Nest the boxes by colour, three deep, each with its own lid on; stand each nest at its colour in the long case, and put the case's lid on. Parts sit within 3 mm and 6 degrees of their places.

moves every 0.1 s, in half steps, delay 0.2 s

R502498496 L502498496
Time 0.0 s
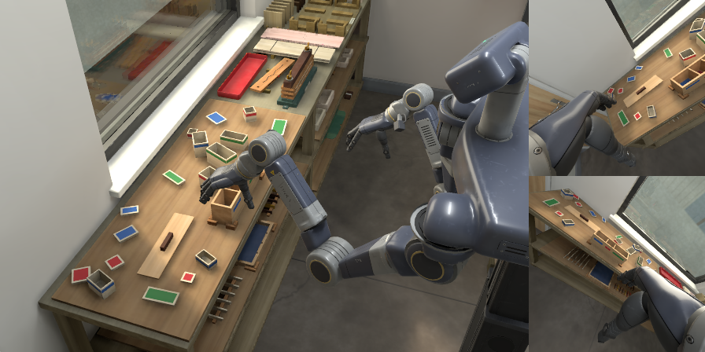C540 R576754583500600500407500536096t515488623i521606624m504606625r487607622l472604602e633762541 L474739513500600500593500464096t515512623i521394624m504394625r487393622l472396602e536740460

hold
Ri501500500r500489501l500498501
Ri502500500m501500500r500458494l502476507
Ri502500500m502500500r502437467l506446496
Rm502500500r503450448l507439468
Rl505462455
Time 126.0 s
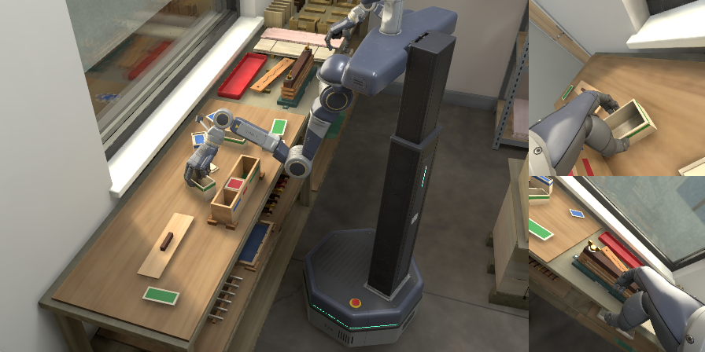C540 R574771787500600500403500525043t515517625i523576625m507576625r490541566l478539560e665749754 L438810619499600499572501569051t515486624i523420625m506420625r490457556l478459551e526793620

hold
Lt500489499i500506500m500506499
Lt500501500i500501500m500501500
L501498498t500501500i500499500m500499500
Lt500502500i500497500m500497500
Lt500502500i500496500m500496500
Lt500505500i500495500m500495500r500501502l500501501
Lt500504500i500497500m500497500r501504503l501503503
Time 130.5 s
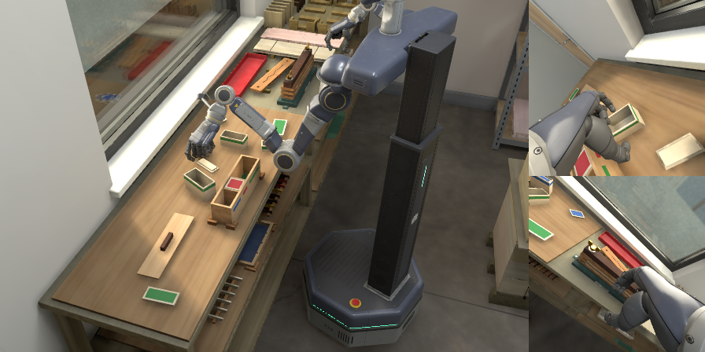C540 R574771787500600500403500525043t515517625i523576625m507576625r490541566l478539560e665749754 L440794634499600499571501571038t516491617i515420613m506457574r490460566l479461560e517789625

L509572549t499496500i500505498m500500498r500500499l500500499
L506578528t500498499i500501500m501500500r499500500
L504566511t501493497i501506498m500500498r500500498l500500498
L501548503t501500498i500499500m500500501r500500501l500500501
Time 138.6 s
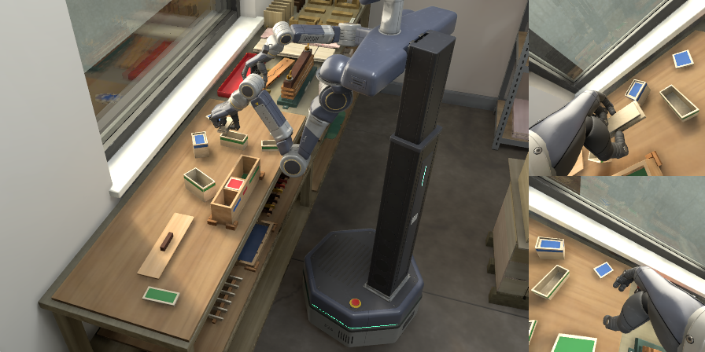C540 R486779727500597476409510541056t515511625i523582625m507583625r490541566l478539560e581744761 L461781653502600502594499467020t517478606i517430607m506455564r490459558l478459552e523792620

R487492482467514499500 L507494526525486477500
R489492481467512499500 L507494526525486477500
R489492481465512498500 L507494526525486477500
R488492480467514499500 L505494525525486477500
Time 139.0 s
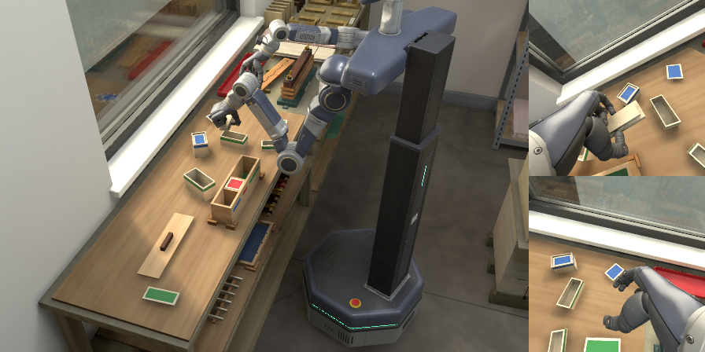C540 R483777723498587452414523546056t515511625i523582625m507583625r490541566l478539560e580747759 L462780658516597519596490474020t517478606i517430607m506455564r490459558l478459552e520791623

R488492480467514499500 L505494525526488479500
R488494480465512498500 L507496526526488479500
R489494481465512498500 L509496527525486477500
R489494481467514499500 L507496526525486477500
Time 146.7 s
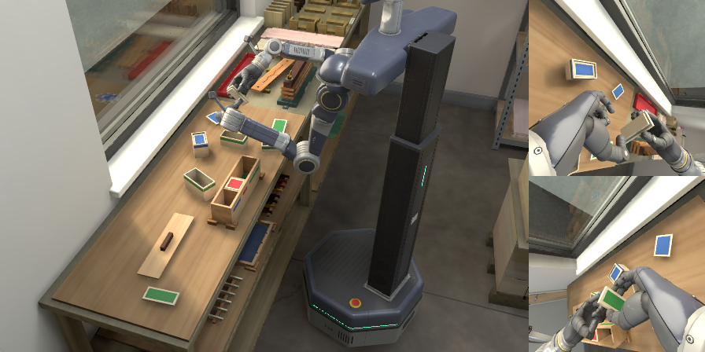C540 R469771700474520405430564532031t515523624i524570625m506570625r490543556l478542551e578765746 L466774682537510593571432479029t516484607i516423607m506456574r490460566l479461560e533795628

R519502525535488502500 L497500479477512524500
R519502525535488502500 L497500479475512523500
R519504525533486501500 L497498479475514523500
R519502525533486501500 L497498479475514523500e473492491
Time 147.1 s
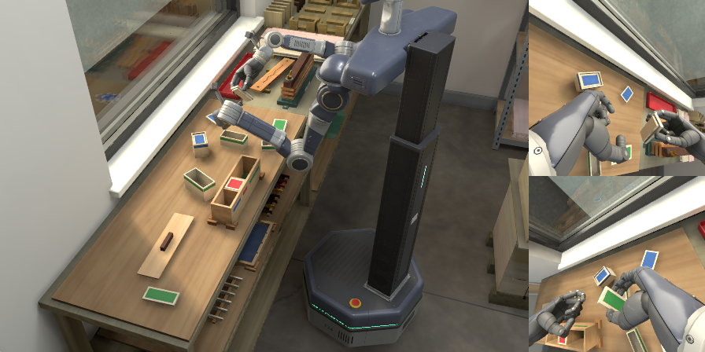C540 R473772706483544412426553541031t515523624i524570625m506570625r490543556l478542551e577759750 L466775677541532585579441483029t516484607i516423607m506456574r490460566l479461560e528793629

R520502523535486502500 L499500479475512523500
R520504523535488502500 L497500479475512523500
R521504526533488501500e503472517 L499498479475514523500
R520504523533486501500 L499500479475514523500
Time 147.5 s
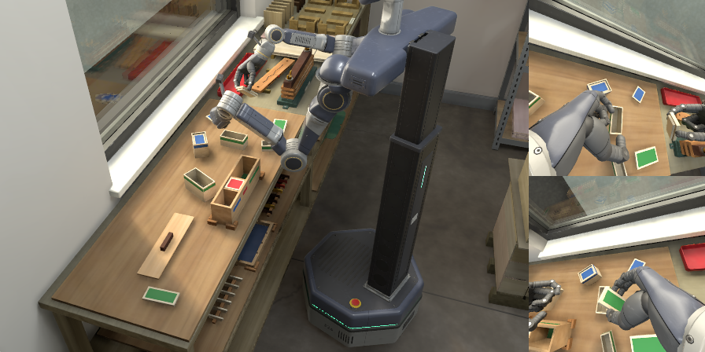C540 R477775713492568427420539546031t515523624i524570625m506570625r490543556l478542551e577753755 L464777671541558571588455485029t516484607i516423607m506456574r490460566l479461560e521791627

R520504523535486502500 L499500479475512523500
R520504523534486504500 L499500479475512523500
R520504523532488503500 L500500482475514523500
R521506522533488501500 L500500482475514523500
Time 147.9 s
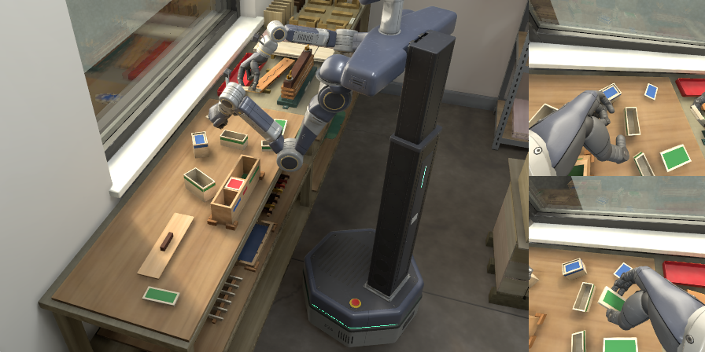C540 R481776719497583444416527546031t515523624i524570625m506570625r490543556l478542551e578749757 L464778666537575556593466484029t516484607i516423607m506456574r490460566l479461560e519790626

R521504522535486502500 L501502480475512523500
R521506522535486502500 L501502480475512523500
R521506522533488501500e508482511 L501502480473514522500
R520506523533488501500e508480511 L501502480475514523500
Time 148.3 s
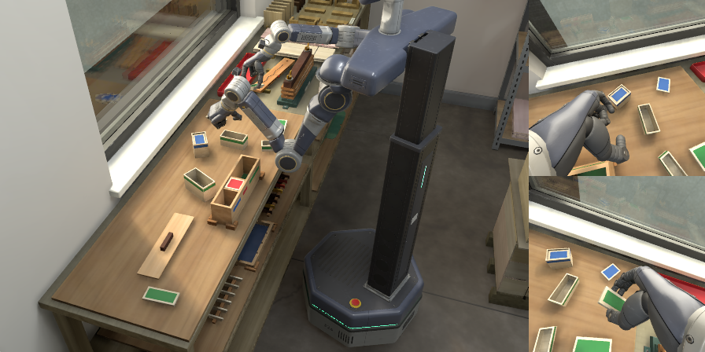C540 R485778725500595468411514543031t515523624i524570625m506570625r490543556l478542551e580745760 L463779661527589536596479480029t516484607i516423607m506456574r490460566l479461560e518790624

R520506523533488501500e508482511 L501502480475512523500
R517506515526490502500 L501504480475512523500
R513504511520492501500 L501504480476512521500
R507502508513494502500 L501502485480510517500
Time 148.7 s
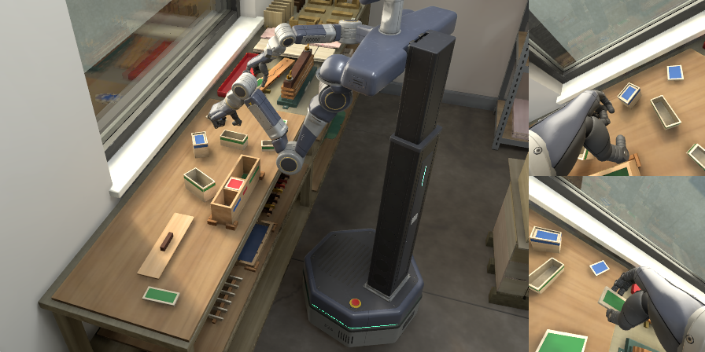C540 R489780731500600492407503536031t515523624i524570625m506570625r490543556l478542551e582741762 L462780656513598515596492473029t516484607i516423607m506456574r490460566l479461560e519790622

R505500503506498501500 L501502489487508513500
L502500492491506509500
L503500495496502504500
hold
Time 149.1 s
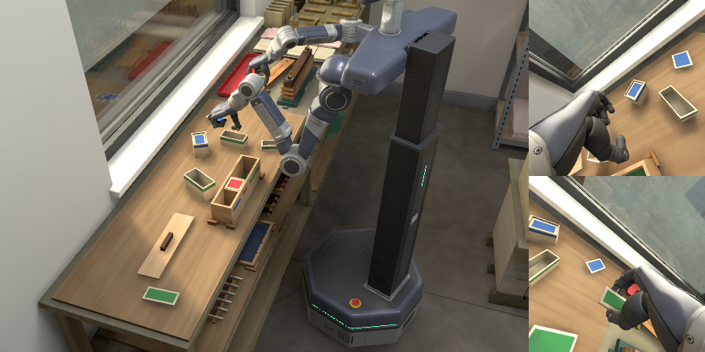C540 R490781733500600500406500534031t515523624i524570625m506570625r490543556l478542551e583740763 L461781653501600501594499467029t516484607i516423607m506456574r490460566l479461560e522792620

hold
hold
R509478500500496500500 L501476494500504500500
R519458498500490500500 L501456485500510500500
R531458496500480500500 L504456470500520500500
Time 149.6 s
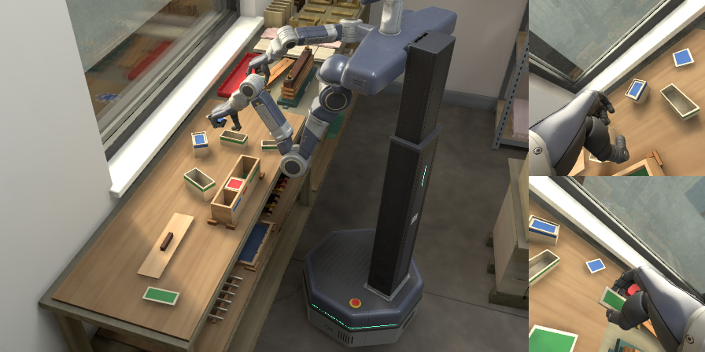C540 R490781732500600500406500534031t515523624i524570625m506570625r490543556l478542551e583740763 L461781652500600500594500466029t516484607i516423607m506456574r490460566l479461560e523792620

R540470496500470500500e538490522 L503466459500530500500
R546482494500466500500 L503476454500534500500e477486470
R547490495500464500500 L501486453500536500500e484486452
R547496495500462500500 L502494452500538500500e490488439
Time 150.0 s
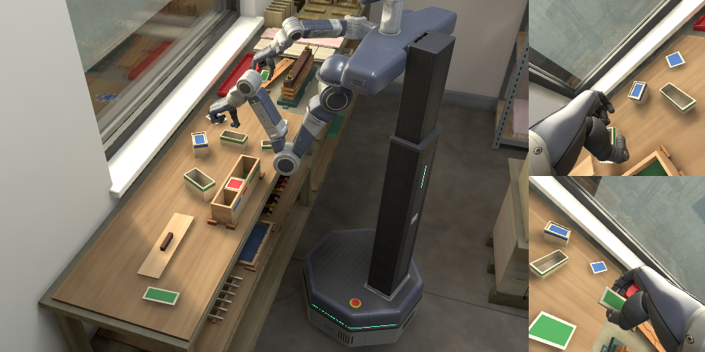C540 R496773732500600500402500519031t515523624i524570625m506570625r490543556l478542551e588738767 L461773646500600500588500453029t516484607i516423607m506456574r490460566l479461560e516788618

R547498495498464499500 L502496452500538500500e494488436
R545500496498466499500 L503498454500536500500e497486438
R540498496500468500500 L503498454500536500500e501484440
R531498496500476500500 L502500456501536498500e501482445
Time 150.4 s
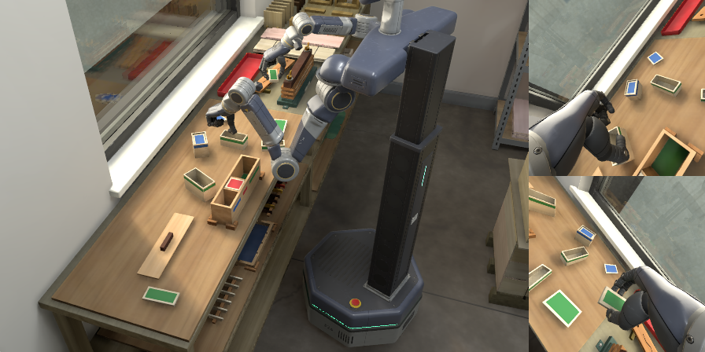C540 R506772731500600500400500491031t515523624i524570625m506570625r490543556l478542551e599740770 L461771636500600500571500430029t516484607i516423607m506456574r490460566l479461560e513786606

R522500496500482500500 L502500461503532499500e501482449
R512500499 L502498470502524501500e502484461
L502498479500516500500e500488473
L504498488500508500500e500492487
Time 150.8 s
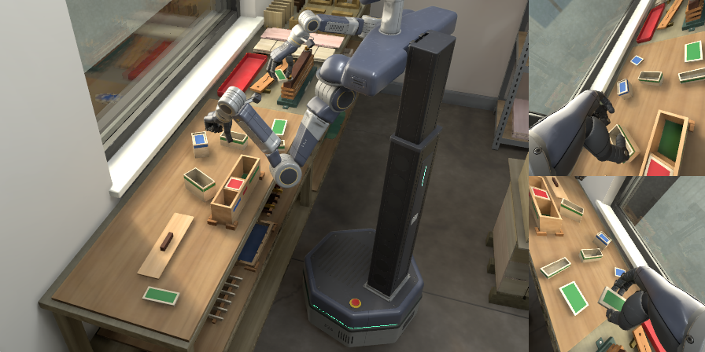C540 R513772730499600500404500472031t515523624i524570625m506570625r490543556l478542551e605742771 L461771626500600500550500413029t516484607i516423607m506456574r490460566l479461560e514782593

R503500499
hold
hold
hold
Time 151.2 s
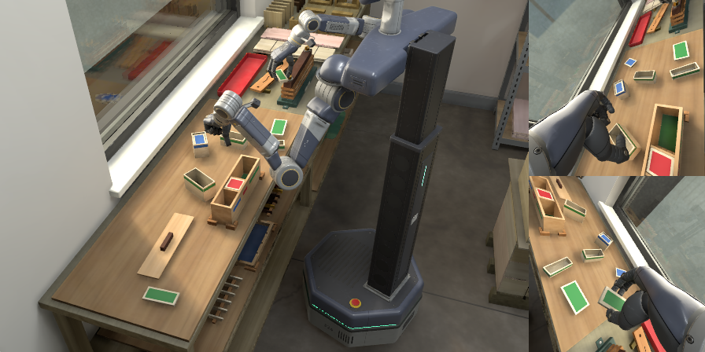C540 R513772730500600500404500471031t515523624i524570625m506570625r490543556l478542551e605742771 L461771623500600500543500410029t516484607i516423607m506456574r490460566l479461560e514780589

hold
B500500503
B500501513
B500501527
B500502541
B500502553
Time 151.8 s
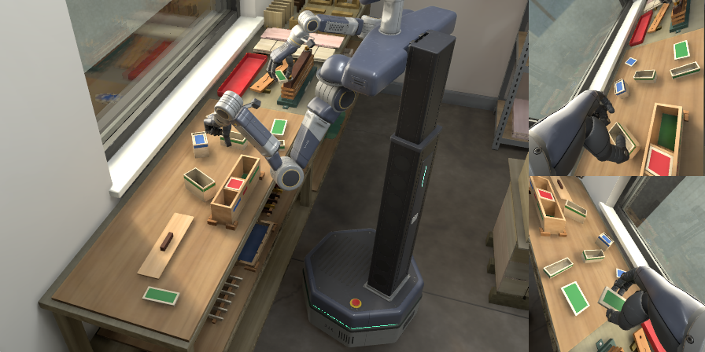C540 R512772728500600500405500470031t515523624i524570625m506570625r490543556l478542551e603742771 L462771621500600500545500410029t516484607i516423607m506456574r490460566l479461560e515780588

B500503562
R503498499 B499503567
B499503570
B500503571
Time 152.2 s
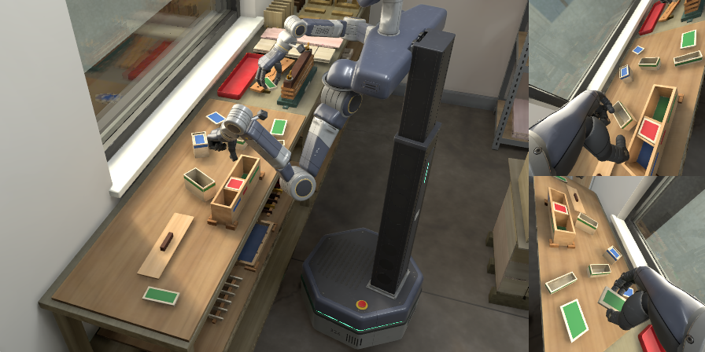C540 R499772712500600500410500455031t515523624i524570625m506570625r490543556l478542551e583742769 L467771599500600500558500419029t516484607i516423607m506456574r490460566l479461560e524780574

B500503568
B499503562
B499502553
B500501543
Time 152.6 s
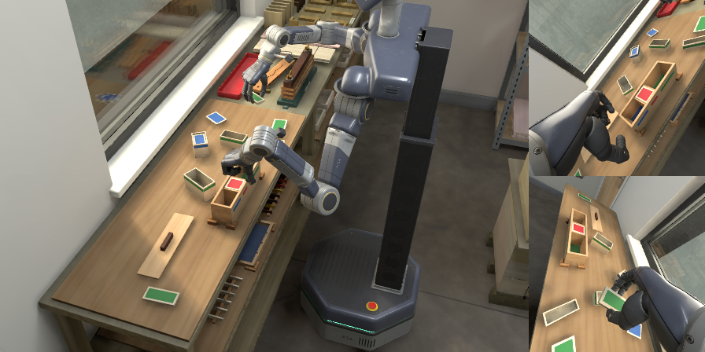C540 R486772685500600500424500435031t515523624i524570625m506570625r490543556l478542551e551742759 L481771566500600500576500435029t516484607i516423607m506456574r490460566l479461560e545780555

B500501530
B500501516
hold
hold
